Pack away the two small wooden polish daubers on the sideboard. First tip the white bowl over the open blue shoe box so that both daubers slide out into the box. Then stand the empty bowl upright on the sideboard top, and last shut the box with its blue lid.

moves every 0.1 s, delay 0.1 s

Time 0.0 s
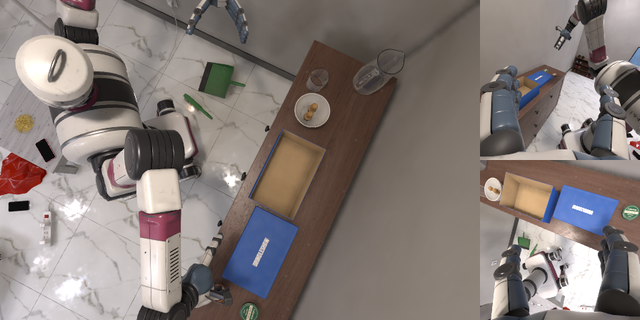C584 R492683195539590519498521402126t500425645i523574647m500574647r477574647e464624264 L491669355498507400401488502126t500576645i523426647m500426647r477426647e416642423

hold
R500501500
R500504502501499501500
R500509505503499504500
R500516509505498507500e503502497
R500522512507497509500e504502495
R498526516508496511500e506503494
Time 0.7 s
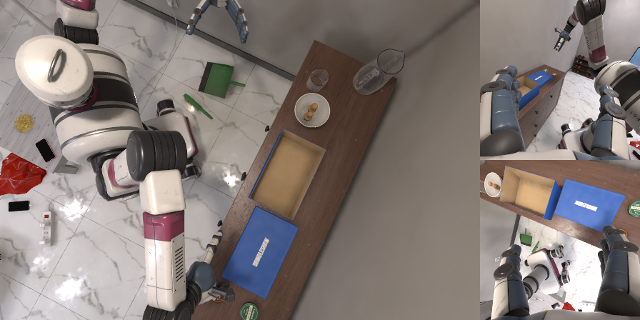C584 R492687198534591523499525403126t500425645i523574647m500574647r477574647e465625263 L491669355498507400401488502126t500576645i523426647m500426647r477426647e416643423

R496531520510494513500e507504493
R494534524511493516500e508506491
R492536528512492518500e510507491
R488536531513491520500e510507490
R484535533514489522500e511508488
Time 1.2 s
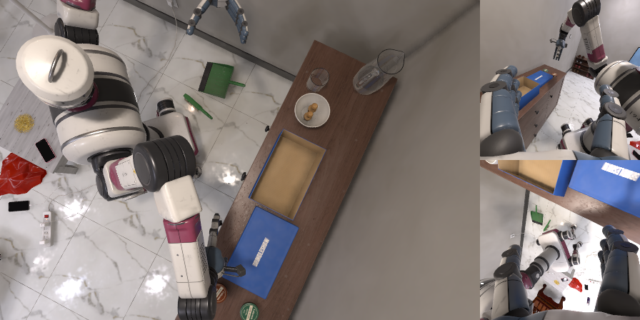C584 R489702208510591540500540408126t500425645i523574647m500574647r477574647e469628259 L491669355498507400401487502126t500576645i523426647m500426647r477426647e416643423

R480534535514487524500e512510488
R478531537514485525500e513511488
R475527537514483525500e513512487
R472522534513480525500e512511487
R471517531512478525500e512512487
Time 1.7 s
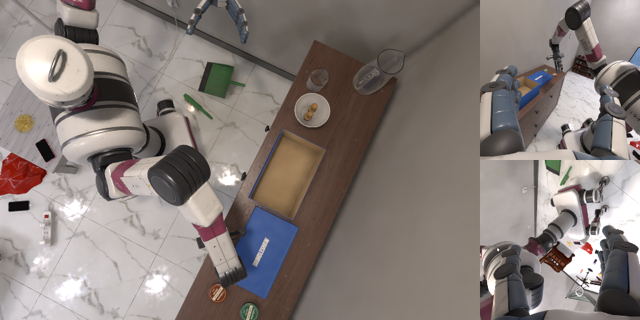C584 R476721229457569558498563423126t500425645i523574647m500574647r477574647e476633253 L491669355498507400401488502126t500576645i523426647m500426647r477426647e416642423

R472513529512476523500e511512488
R473510525511474521500e511514487
R476506521511471519500e510513487
R480504516510469516500e509512487
R484504512510469512500e509513487
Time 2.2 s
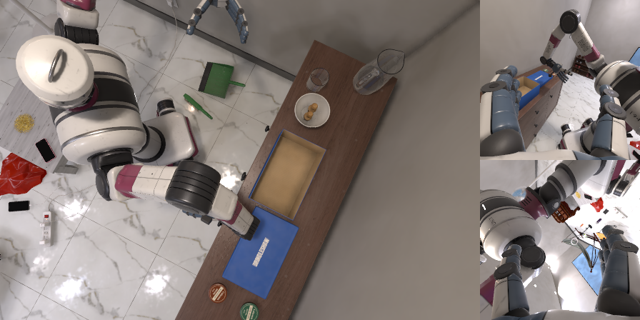C584 R460727243412530536501578437126t500425645i523574647m500574647r477574647e482640247 L491669355498507400401487502126t500576645i523426647m500426647r477426647e416642423

R489505510510468508500e508513487
R494505509510468504500e507513487
R500506508510468500500e506512486
R505507509511469496500e505511486
R509508510511471492500e504510488
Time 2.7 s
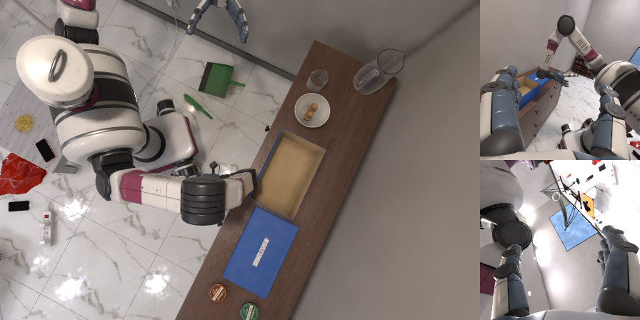C584 R455729247403516482522588459126t500425645i523574647m500574647r477574647e486646240 L491669355498507400401488502126t500576645i523426647m500426647r477426647e416642423

R514509513511473489500e503508488
R518508516512476486500e502508487
R521507518513478484500e502510485
R523504520513481482500e501509485
R524502522513484481500e500506489
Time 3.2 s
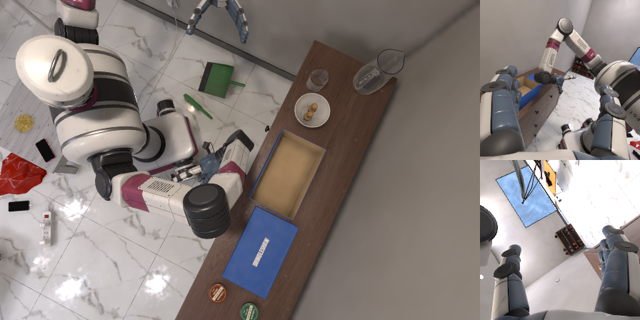C584 R464734253428543445553585496126t500425645i523574647m500574647r477574647e488651234 L491669355498507400401488502126t500576645i523426647m500426647r477426647e416643423

R524499524512486481500e500505488
R523496524512489481500e500507488
R523493523512491482500e499505488
R521491522512493483500e499505490
R518490521511494484500e499504491
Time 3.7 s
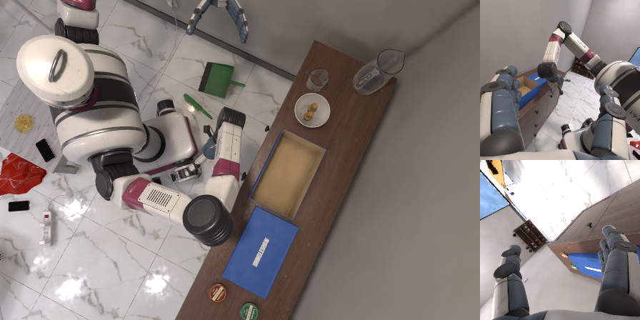C584 R478733266463575445576559529126t500425645i523574647m500574647r477574647e488655228 L491669355498507400401487502126t500576645i523426647m500426647r477426647e416643423

R517490518510496486500e499504492
R516489515508497488500e499503493
R512490512507498490500e499503493
R508492509505499493500e499501495
R507494507504499495500e499500497
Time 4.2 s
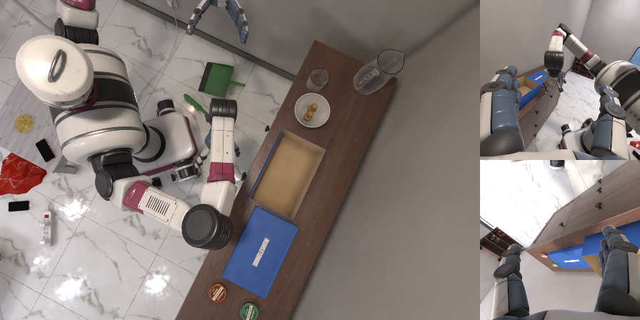C584 R487728275487589457584533543126t500425645i523574647m500574647r477574647e488657224 L491669355498507400401488502126t500576645i523426647m500426647r477426647e417643423

R504497504e500501498
R501499501501500499500
hold
R500500500
hold
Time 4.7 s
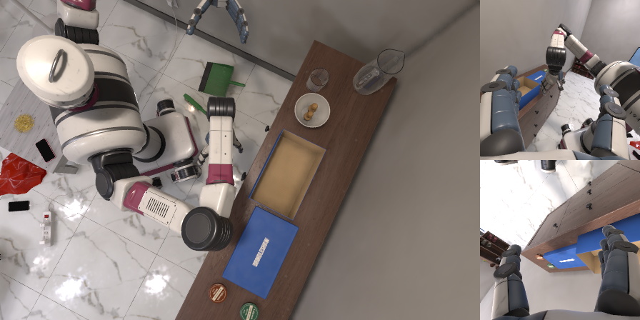C584 R489726277492592461585527545126t500425645i523574647m500574647r477574647e487657223 L491669355498507400401487502126t500576645i523426647m500426647r477426647e416643423

R501501501500500499500t500504500i500496500m500496500r500496500
R506503504501500498500t500512500i500488500m500488500r500488500
R512505509503501495500i500489500m500489500r500489500
R522509516506503491500t500510499i500490499m500490499r500490499
R531513523509504488500t500507499i500489499m500489499r500489499e506506508
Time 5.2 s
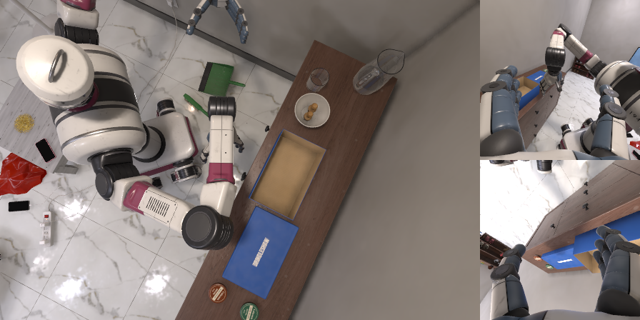C584 R491728279495593462587523545111t500434646i523563647m500563647r477563647e488657224 L491669355498507400401488502126t500576645i523426647m500426647r477426647e416643423

R537516527510504486500t500506500i500489500m500489500r500489500e508508511
R540517529511504484500t500506500i500488500m500488500r500488500e508508512
R540517530511504483500t500507500i500487500m500487500r500487500e507507512 Le500500500
R540517530512504483500t500508500i500488500m500488500r500488500e507508512
R541517530512504483500t500509500i500488500m500488500r500488500e507508513
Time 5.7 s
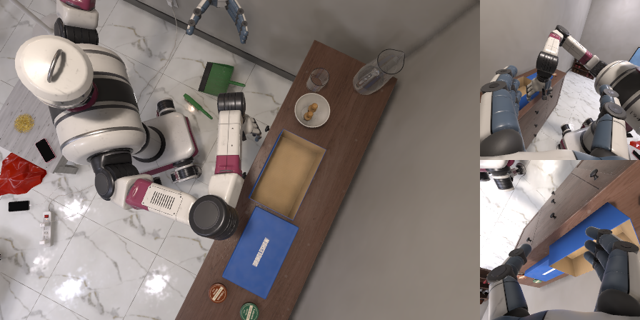C584 R510736294516596478592493539085t500443645i523546647m500546647r477546647e492660230 L491669355498507400401488502126t500576645i523426647m500426647r477426647e416643423

R540517529512504484500t500510500i500488500m500488500r500488500e508511514
R540517530512504483500t500510500i500488500m500488500r500488500e509514516
R540518530511504483500t500511499i500495500m500495500r500495500e509515516
R540518530511504483500t500510500i500495500m500495500r500495500e509516519
R540517530512505483500t500511500e509519521
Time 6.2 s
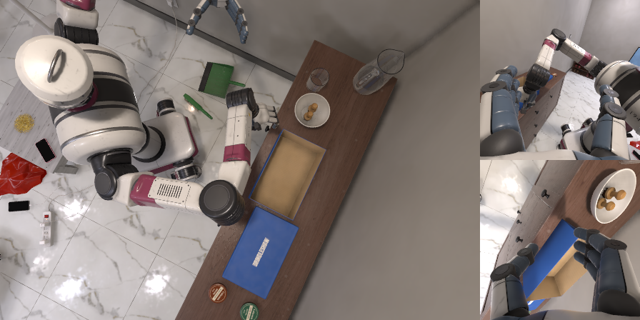C584 R530744309540591494589463528058t500455645i523530647m500530647r477530647e496666239 L491669355498507400401488502126t500576645i523426647m500426647r477426647e416642423

R538517529512504484500t500512500
R536516527511503485500t500505499i500496499m500496499r500496499
R527513520508502488500t500503500i500499500m500499500r500499500
R517508513505502492500t500504499i500498500m500498500r500498500
R508503506503501496500t500512497i500495499m500495499r500495499
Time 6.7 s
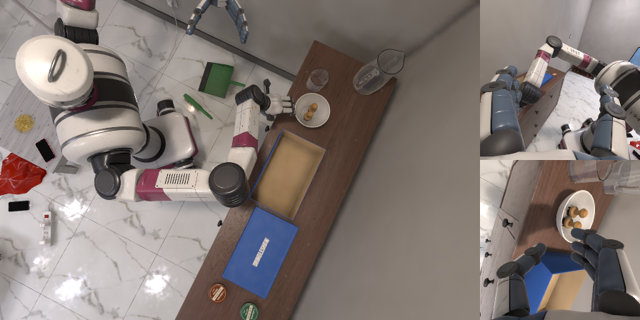C584 R551753324563578506577437512040t500468645i523526646m500526646r477526646e500676250 L491669355498507400401488502126t500576645i523426647m500426647r477426647e416642423

Rt500502500i500501500m500501500r500501500
Rt500500501
hold
R501501501
R503504501
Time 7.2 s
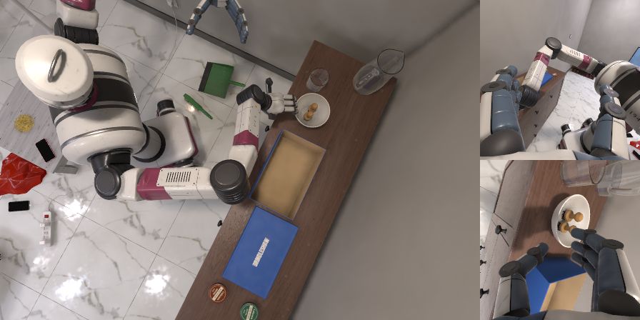C584 R554754326566574508574433509036t500472645i523526646m500526646r477526646e500677251 L491669355498507400401488502126t500576645i523426647m500426647r477426647e416642423

R506509501
R511516501
R515522502e503518506
R517525502
R517525502
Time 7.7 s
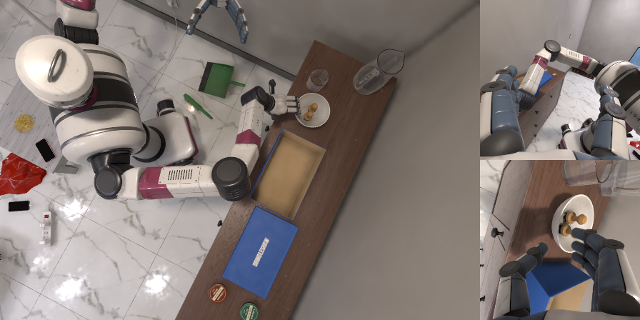C584 R557759327566574507574433509037t500471645i523526646m500526646r477526646e501682254 L491669355498507400401488502126t500576645i523426647m500426647r477426647e416642423

R515522502
R511519501
R508515501
R506512500
R504509500
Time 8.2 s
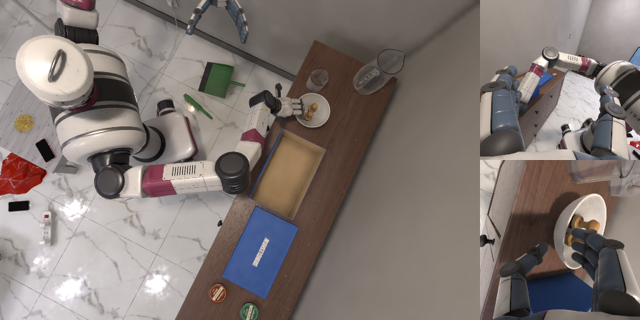C584 R565771328566574507574433509037t500471645i523526646m500526646r477526646e502690258 L491669355498507400401488502126t500576645i523426647m500426647r477426647e416642423

R503505501
hold
R500501500
hold
hold
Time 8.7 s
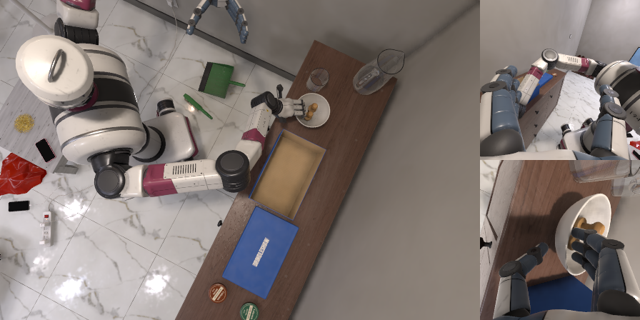C584 R567774328566574508574433509037t500471645i523526646m500526646r477526646e502692259 L491669355498507400401488502126t500576645i523426647m500426647r477426647e416642423

Rt500504500i500497500m500497500r500497500
Rt500505500i500496500m500496500r500496500
Rt500505500i500496500m500496500r500496500
Rt500505500i500496500m500496500r500496500
Rt500505500i500496500m500496500r500496500
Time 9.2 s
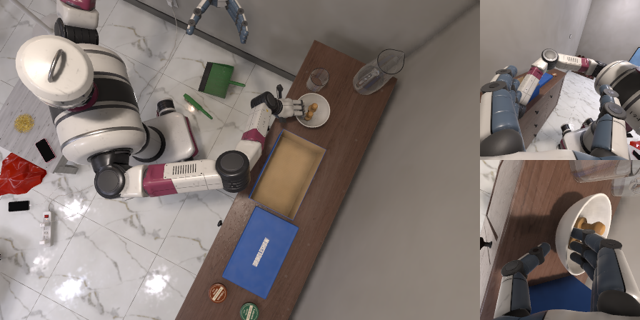C584 R566774328566574508574433509030t500475645i523523646m500523646r477523646e502692259 L491669355498507400401488502126t500576645i523426647m500426647r477426647e416643423

Rt500505500i500496500m500496500r500496500
Rt500505500i500496500m500496500r500496500
Rt500505500i500496500m500496500r500496500
Rt500505500i500496500m500496500r500496500
Rt500505500i500496500m500496500r500496500
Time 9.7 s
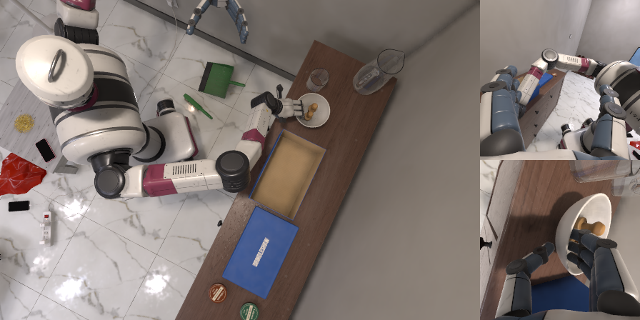C584 R567774328566574508574433509019t500482645i523518646m500518646r477518646e502692259 L491669355498507400401488502126t500576645i523426647m500426647r477426647e416643423

Rt500505500i500496500m500496500r500496500
Rt500505500i500496500m500496500r500496500
Rt500500499i500496500m500496500r500496500
Rt500499499i500496500m500496500r500496500
Ri500501500m500496500r500495500
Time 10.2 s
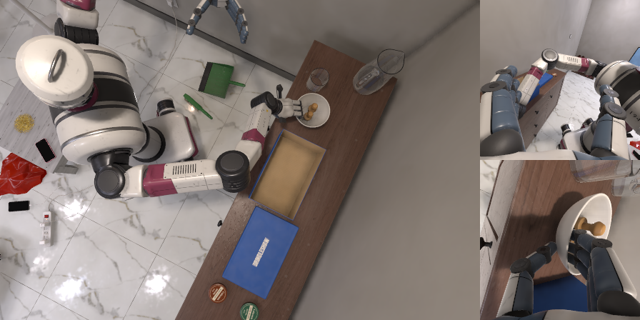C584 R566774328566574508574433509007t500487645i523513647m500512646r477512646e502692259 L491669355498507400401488502126t500576645i523426647m500426647r477426647e416643423

Ri500501500m500496500r500500501
Rm500496500r500501500
Ri500499500m500501500r500498499
Rt500509497i500495498m500497498r500493497
Rt500517493i500490497m500493497r500489496
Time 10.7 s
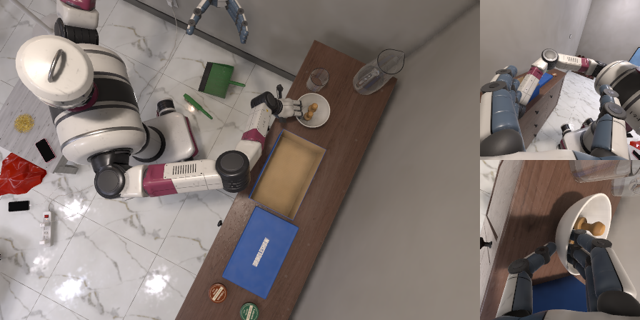C584 R567774328566574508574433509004t500485645i523512647m500507646r477511647e502692259 L491669355498507400401488502126t500576645i523426647m500426647r477426647e416643423

Ri500491497m500493497
Rm500493497r500489496
R500498500i500491496
R500495500
R500491500t500516492i500490496m500492497r500488495
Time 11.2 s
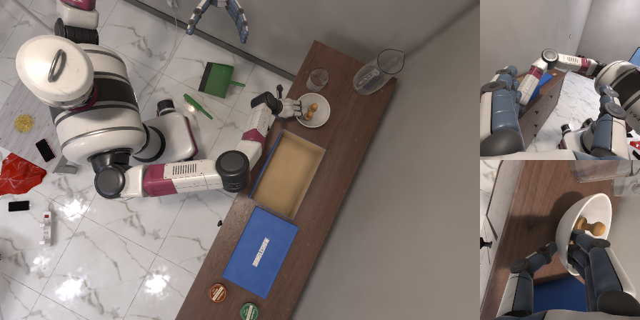C584 R567774328566574508574433509000t500488644i523511646m500506645r477509647e502692259 L491669355498507400401488502126t500576645i523426647m500426647r477426647e416643423

R500484499t500514493i500491496m500494497r500490495
R500477499t500515492m500493497r500489495e500489493
R499470500t500517491i500489495m500492496r500488494
R499465500t500519491i500485494m500489495r500486494
R500461500t500519491i500485493r500485493
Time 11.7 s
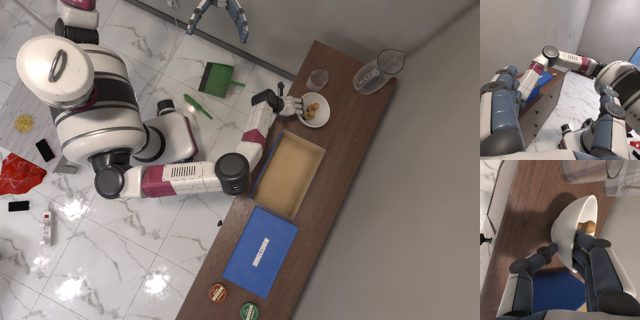C584 R566765328566575508574434509000t500489643i523512647m500507646r477510647e502687257 L491669355498507400401487502126t500576645i523426647m500426647r477426647e416643423

R500461500
R500461500i500485493e497482493
R500462500
R500464500
R500467501
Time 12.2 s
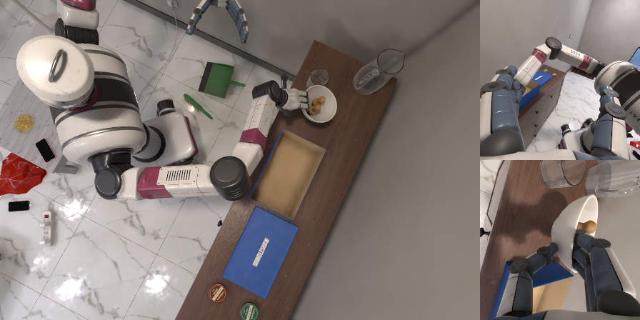C584 R566747328566575508574434509000t500489643i523512647m500506646r477510647e500676253 L491669355497507400401487502126t500576645i523426647m500426647r477426647e416643423

R499476500
R500484500
R500492500
R500496500501501499500
hold
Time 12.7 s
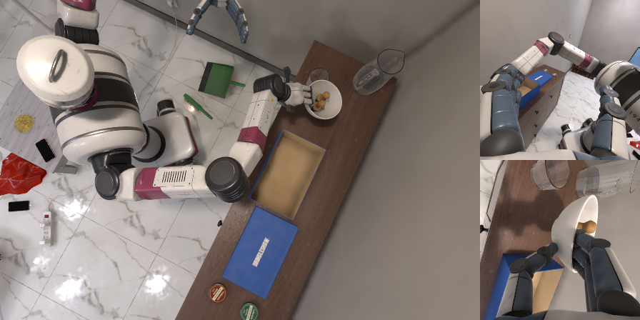C584 R566734328566575508574434509000t500489643i523512647m500506646r477509647e498670252 L491669355498507400401487502126t500576645i523426647m500426647r477426647e416643423

R500499500500500499500
hold
hold
R495499496501500499500
R490499491503501499500
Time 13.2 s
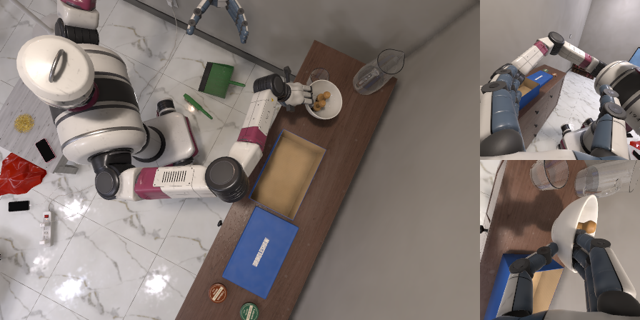C584 R566734328566575508574433508000t500489643i523512647m500506646r477509647e498670252 L491669355498507400401487502126t500576645i523426647m500426647r477426647e416643423

R483498484505502500500e498499474
R476498477506503501500
R469499471508504502500t500518492i500484492m500488494r500484492
R464499467510505503500
R463498465510505503500e487502449
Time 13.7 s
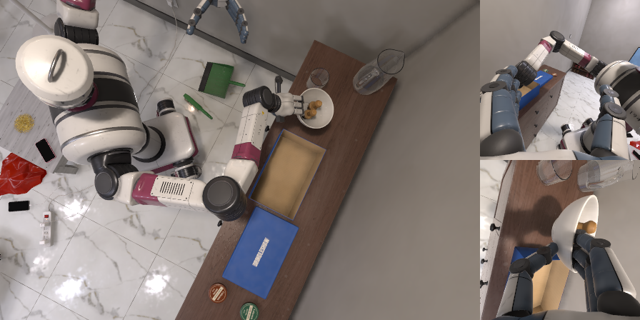C584 R556734318565575512575434499000t500489643i523512647m500506646r477509647e496668238 L491669355498507400401488502126t500576645i523426647m500426647r477426647e416642423

R463498465510504503500
R467499467511504503500
R472498470512504503500
R480498475514503504500
R488498479516501504500
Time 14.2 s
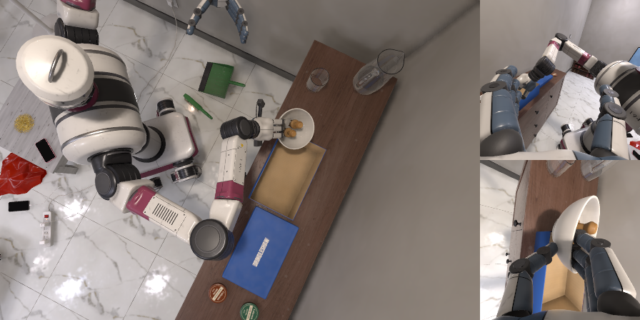C584 R538733301562575523578441480000t500489643i523512647m500506646r477509647e488671212 L491669355497507400401488502126t500576645i523426647m500426647r477426647e416643423

R496498483517500504500
R501498486518500504500
R503498487519500504500
R503499487519500504500r500487494
R503499486519500503500
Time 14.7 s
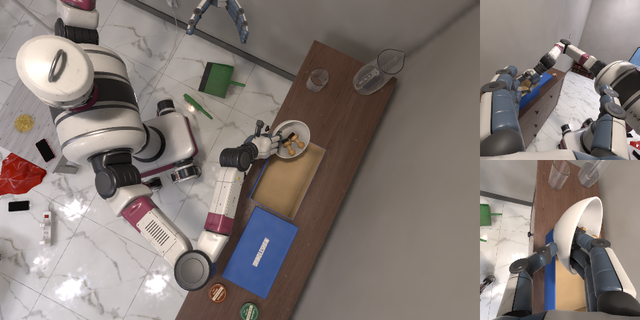C584 R536732293557571543582456464000t500488643i523512647m500506646r477508646e476680192 L491669355498507400401487502126t500576645i523426647m500426647r477426647e416643423

R503499486519500503500
R503499486519499504500
R503499486519499504500
R503500486519500504500i500483492m500490496r500489495
R502501486519500503500
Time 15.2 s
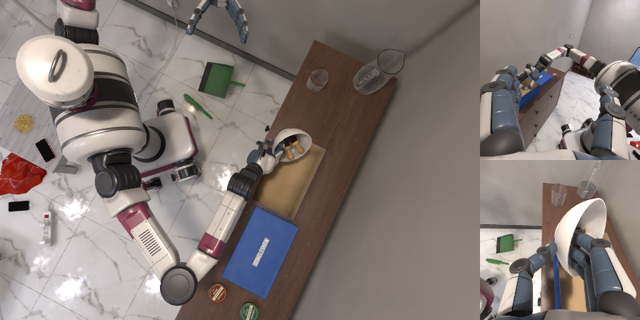C584 R538732286550554567586480452000t500488644i523512647m500505645r477506646e465689181 L491669355498507400401488502126t500576645i523426647m500426647r477426647e416643423

R503500487517500503500
R503500489514500502500
R502500490513500502500
R501500491513500502500
R501500491513500502500
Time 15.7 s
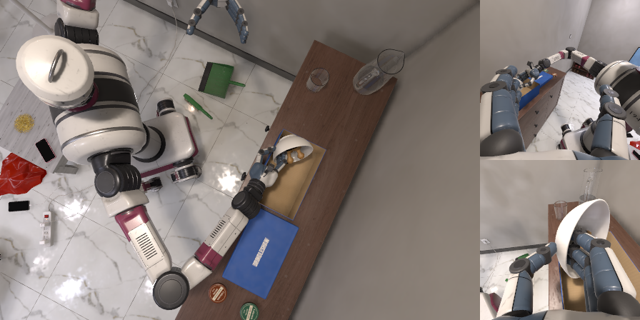C584 R539732280547536580586500449000t500488644i523512647m500505646r477506646e458694177 L491669355498507400401488502126t500576645i523426647m500426647r477426647e416643423

R502500491513499502500i500482491m500491495r500491496
R502499489514499502500
R503498488516500503500
R503498487517500503500
R503498487518500503500
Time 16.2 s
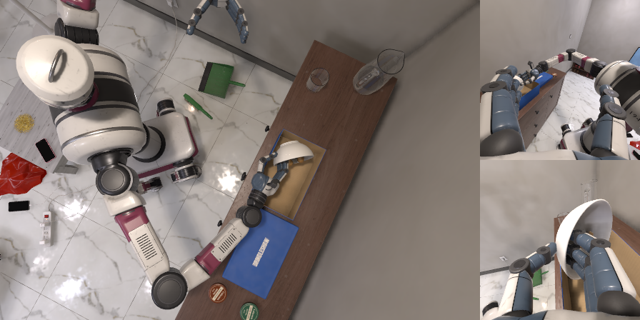C584 R540733274545518587586518452000t500488644i523512647m500504645r477506645e455698175 L491669355498507400401487502126t500576645i523426647m500426647r477426647e416643423

R503499487517500503500
R503499488516500502500
R503499489515500502500
R503500490513500502500
R502501493509500501500
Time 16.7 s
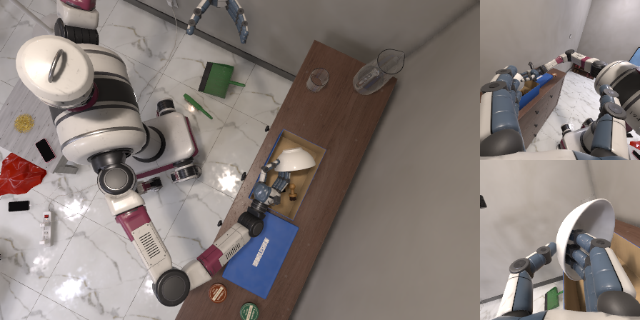C584 R542732267545495589584537460000t500488644i523511647m500504645r477506645e456701176 L491669355498507400401488502126t500576645i523426647m500426647r477426647e416643423

R500500497505500500500
Rm500492496r500492497
R500499500501500500500
hold
hold
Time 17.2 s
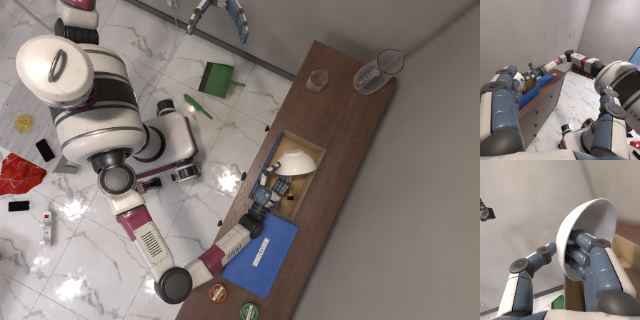C584 R543732265545488589583542464000t500488644i523511647m500505645r477506646e457702177 L491669355498507400401488502126t500576645i523426647m500426647r477426647e416643423

hold
hold
R499499501
R499498503497500499500
R498497506493500498500
